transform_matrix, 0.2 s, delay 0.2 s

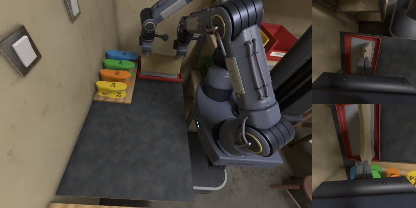R 452 -328 932, 0 -32 -95, 0 95 -32, 2. L 274 -327 933, -1 -33 -94, -1 94 -33, 2. Base. Camera 423 419 1414, -6 -62 -78, -99 -4 10
right matrix: -1.000 -0.002 -0.004 0.452 0.000 0.946 -0.323 -0.328 0.004 -0.323 -0.946 0.932; gripper: 0.002
left matrix: -1.000 -0.006 -0.006 0.274 -0.004 0.945 -0.327 -0.327 0.007 -0.327 -0.945 0.933; gripper: 0.002
base: 0.000 0.000 0.000

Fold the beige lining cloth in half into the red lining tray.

right matrix: -1.000 0.000 0.001 0.453 -0.001 0.920 -0.392 -0.396 -0.001 -0.392 -0.920 0.928; gripper: 0.005
left matrix: -1.000 -0.004 0.001 0.276 -0.004 0.920 -0.392 -0.395 0.001 -0.392 -0.920 0.930; gripper: 0.004
